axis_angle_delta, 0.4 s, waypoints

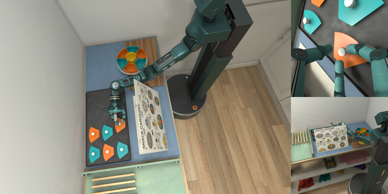R 650 390 54, 7 67 -74, -8 -73 -68, 31, tips 0 -24 152, 20 12 152, -21 12 153. Base. Camera 434 668 1117, 1 -37 -93, -99 14 -6

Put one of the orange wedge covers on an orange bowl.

position: -0.2 0.8 -0.1; rotation: 0.94 0.02 0.35 2.0; gripper: 3.1; index: 0.0 0.0 0.0; middle: 0.0 0.0 0.0
base: 0.0 0.0 0.0
